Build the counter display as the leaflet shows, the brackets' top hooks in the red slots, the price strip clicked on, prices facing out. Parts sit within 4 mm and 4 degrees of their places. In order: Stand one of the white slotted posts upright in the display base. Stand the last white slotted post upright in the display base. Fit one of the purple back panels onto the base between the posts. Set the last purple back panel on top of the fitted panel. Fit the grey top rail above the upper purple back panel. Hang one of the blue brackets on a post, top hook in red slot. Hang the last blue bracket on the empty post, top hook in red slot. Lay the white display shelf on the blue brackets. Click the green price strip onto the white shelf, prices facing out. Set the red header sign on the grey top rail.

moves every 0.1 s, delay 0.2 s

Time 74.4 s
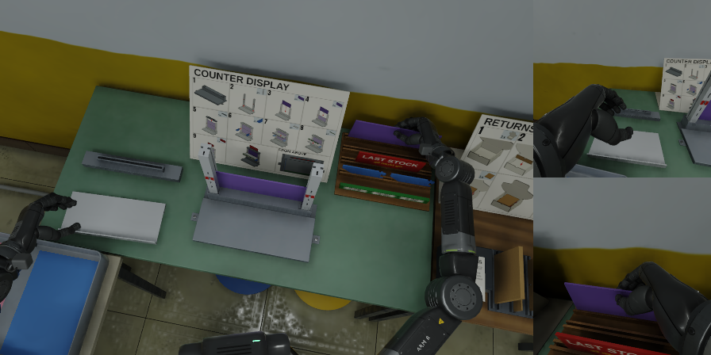C568 R599764390444573539533477592000t515542622i521556626m504556625r488565622l472567610e608741272 L393733318555575536528524407037t515479625i521427625m504427625r488427622l472424609e354742212

R500471498
R500470498t502515494m500500501
R500470499m499500501
R499475499
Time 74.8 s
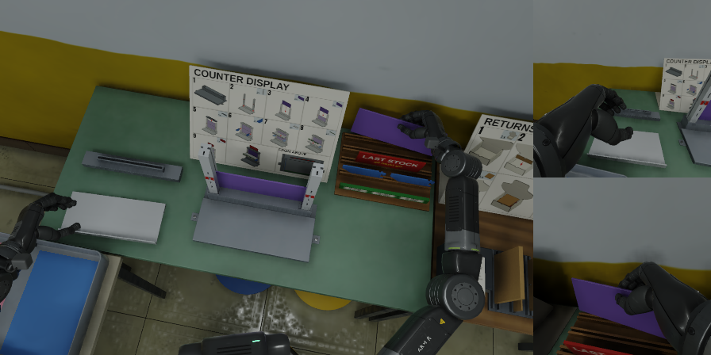C568 R599753390444574539533477592000t516543622i521558626m504555625r488565622l472567610e607736273 L393733318555575536528524407037t515479625i521427625m504427625r488427622l472424609e354742212

R499481499t501512494i500492498m500496499
R500489499m501493497
Rm501492496
hold
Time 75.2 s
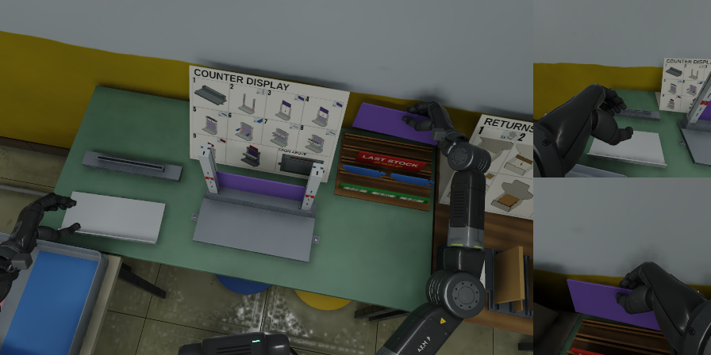C568 R599745390444574538533477592000t517545622i521559627m503557627r488565622l472567610e605732274 L393733318555575536528524407037t515479625i521427625m504427625r488427622l472424609e354742212

hold
R499492493e504494494
R497483486
R495473479
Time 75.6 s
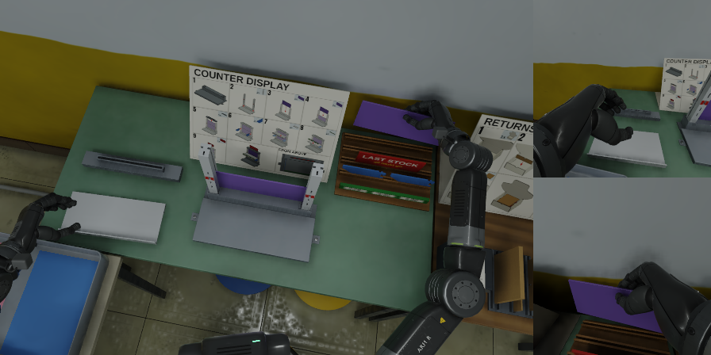C568 R599744390444574538533477592000t517544622i521559627m504556626r488565622l472567610e606731273 L393733318555575536528524407037t515479625i521427625m504427625r488427622l472424609e354742212

R492469474501500500500
R488463471
R485459469501499499500
R480457468e511484480
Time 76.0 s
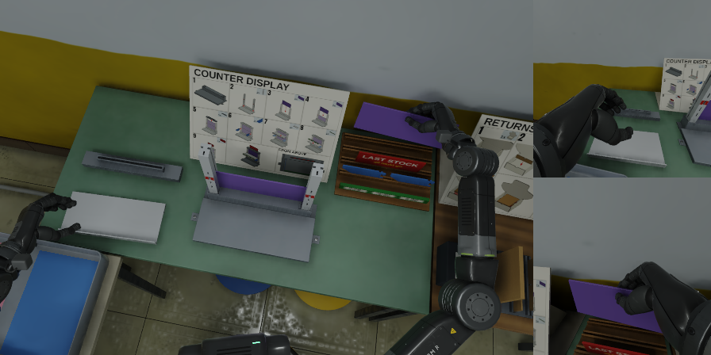C568 R597735383444573539533476591000t517544622i521559627m504556626r488565622l472567610e611728266 L393733318555575536528524407037t515479625i521427625m504427625r488427622l472424609e354742211

R477458469501499500500e507484482
R472459469501499500500e505485485
R470462471501499499500e502486490
R466462474e499484492
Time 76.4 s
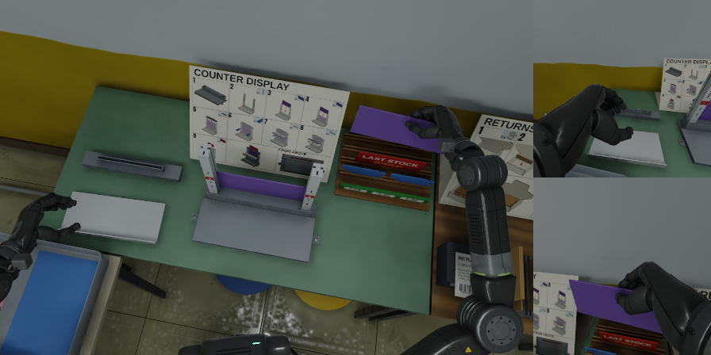C568 R588717369445573540532474591000t517544622i521559627m504556626r488565622l472567610e617721256 L393733318555575536528524407037t515479625i521427625m504427625r488427622l472424609e354742212

R464464475501499500500
R460467476501499500500
R458469478501499499500
R455472480501499499500
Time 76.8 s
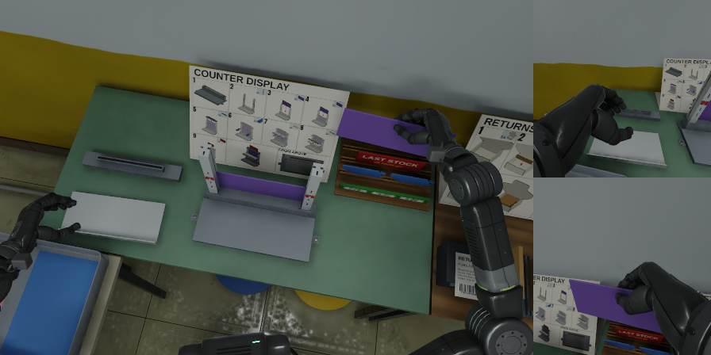C568 R575704360445573541532473591000t517544622i521559627m504556626r488565622l472567610e616716253 L393732318555575536528524407037t515479625i521427625m504427625r488427622l472424609e354742212

R453474482e487479505
R451477484501499500500e485478506
R450479486502499500500e482478509
R449482488e480479510
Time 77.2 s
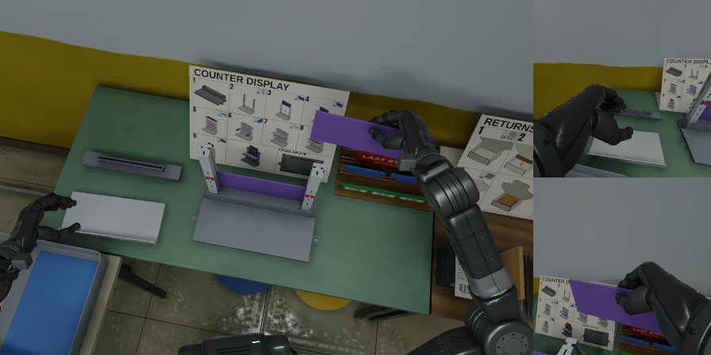C568 R557693352445573541530472591000t517544622i521559627m504556626r488565622l472567610e613709254 L393733318555575536528524407037t515479625i521427625m504427625r488427622l472424609e354742212

R448485489501499499500e477478511
R447488491501499499500e475478512
R447491492e473480513
R447496494502499500500e471481513
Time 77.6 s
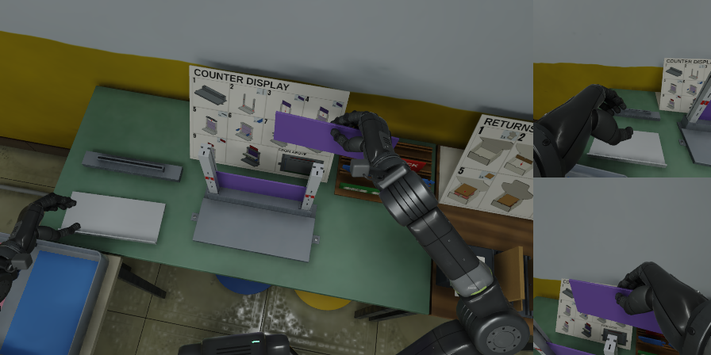C568 R535685347446573542529470591000t517544622i521559627m504556626r488565622l472567610e604699258 L393733318555575536528524407037t515479625i521427625m504427625r488427622l472424609e354742212

R449501496
R455506497
R465510498501500500500
R477513499
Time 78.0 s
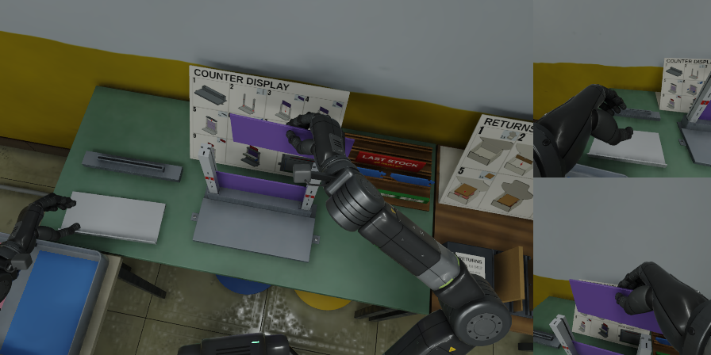C568 R510684345446572543528468590000t517544622i521559627m504556626r488565622l472567610e590691265 L392733318555575536528524407037t515479625i521427625m504427625r488427622l472424609e354742212

R487513499
R495508499
hold
hold
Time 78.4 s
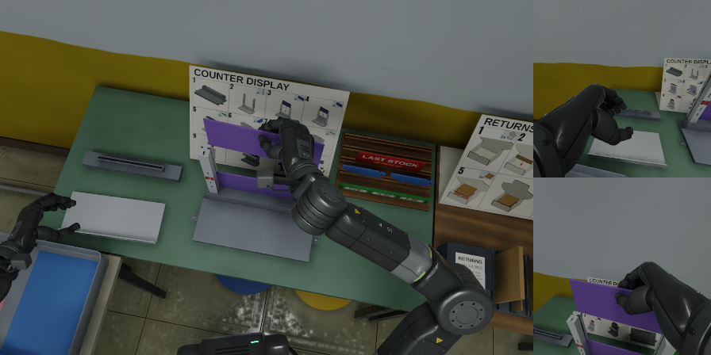C568 R501690345446572543528467590000t517544622i521559627m504556626r488565622l472567610e587691267 L393733318555575536528524407037t515479625i521427625m504427625r488427622l472424609e354742212

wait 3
R502498499
hold
hold
R502499498
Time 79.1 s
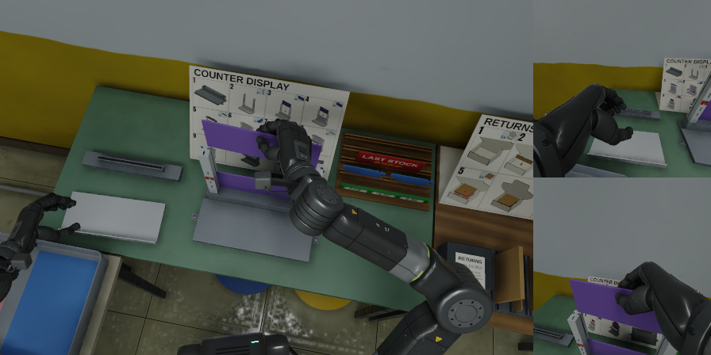C568 R501690346446572543528467590000t517544622i521559627m504556626r488565622l472567610e587691267 L393733318555575536528524407037t515479625i521427625m504427625r488427622l472424609e354742212

hold
hold
R502500499502498500500
R502501499503497500500
R503502500503496500500
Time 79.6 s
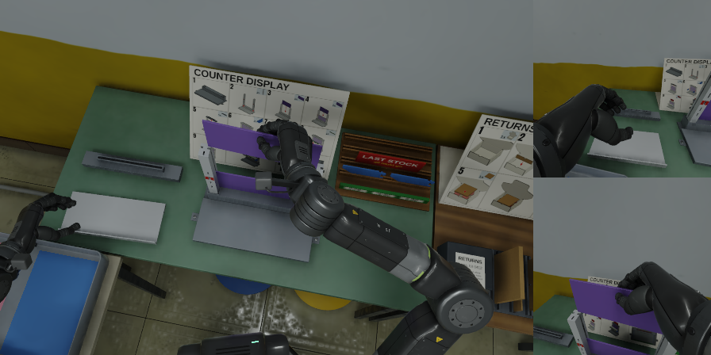C568 R501690345446572543528467590000t517544622i521559627m504556626r488565622l472567610e588691267 L393733318555575536528524407037t515479625i521427625m504427625r488427622l472424609e354742212

R502501500502496501500e505503499
hold
R501499498501499500500
hold
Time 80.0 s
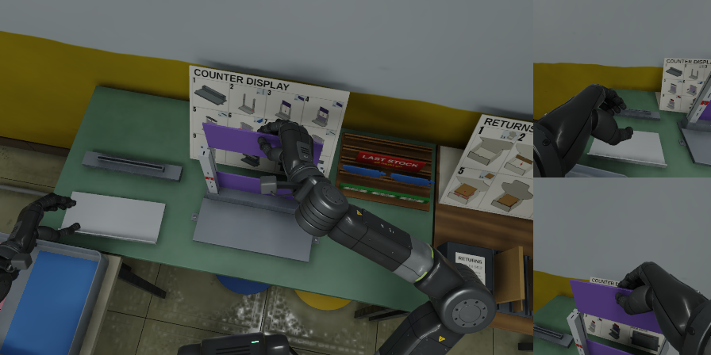C568 R502691346443570543523464590000t517544622i521559627m504556626r488565622l472567610e590693267 L393733318555575536528524407037t515479625i521427625m504427625r488427622l472424609e354742212

hold
R502502499
R502506499501500501500
R501509499
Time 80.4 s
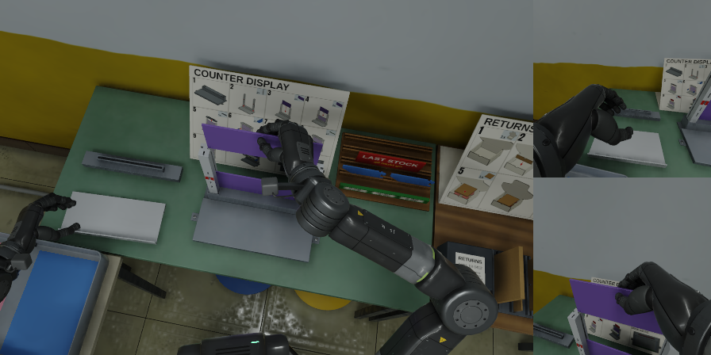C568 R501691346443570543523463590000t517544622i521559627m504556626r488565622l472567610e590693267 L393733318555575536528524407037t515479625i521427625m504427625r488427622l472424609e354742212

R501508499
R501507499
R501507499
hold
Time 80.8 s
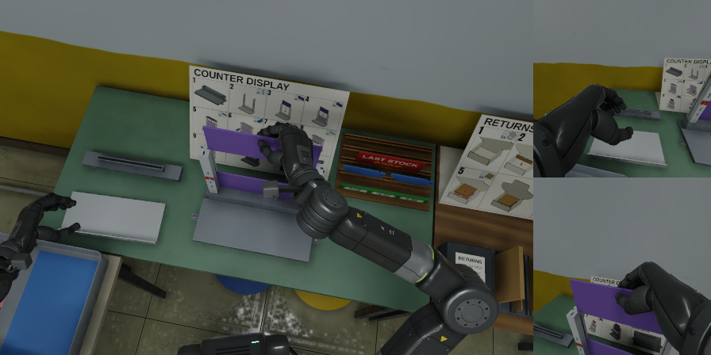C568 R502695346443569543523463590000t517544622i521559627m504556626r488565622l472567610e592695267 L393733318555575536528524407037t515479625i521427625m504427625r488427622l472424609e354742212

hold
hold
R502508498
R502519499
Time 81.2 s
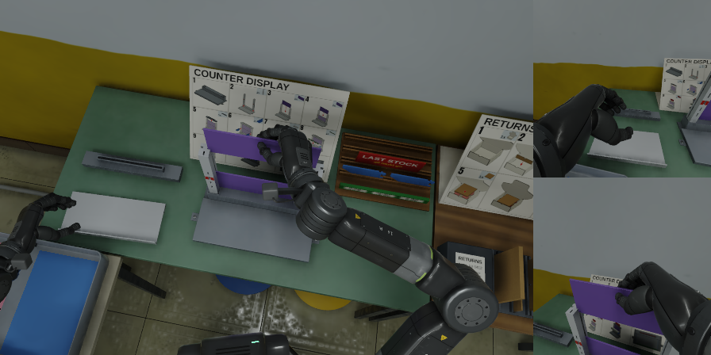C568 R501697346443569543523463590000t517544622i521559627m504555626r488565622l472567610e592695268 L393733318555575536528524407037t515479625i521427625m504427625r488427622l472424609e354742212

R502532500e506510503
R501538499
R501542498
R501541499
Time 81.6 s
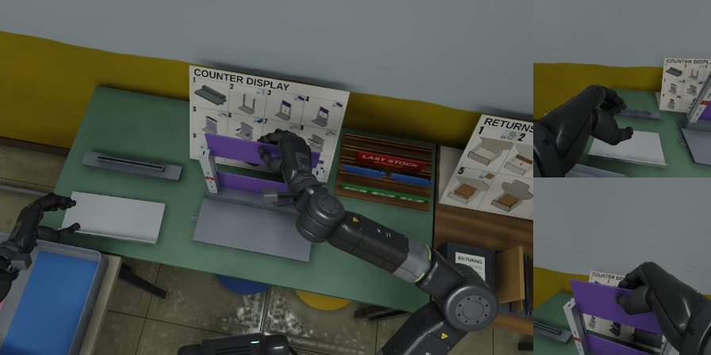C568 R502704346443569543523463590000t517544622i521559627m504555626r488565622l472567610e594698268 L393733318555575536528524407037t515479625i521427625m504427625r488427622l472424609e354742212

R501534499e503514507
R501526499e501508504
R501517499
R501513499
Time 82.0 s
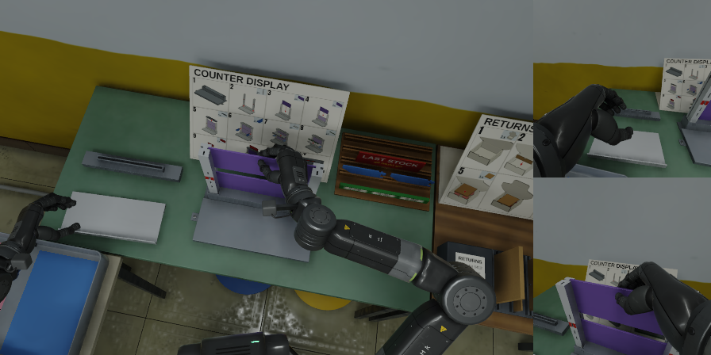C568 R502721346443570543523463590000t517544622i521559627m504555626r488565622l472567610e596705271 L393733318555575536528524407037t515479625i521427625m504427625r488427622l472424609e354742212

R501506499
hold
hold
Rt501506498i500496499m500497499
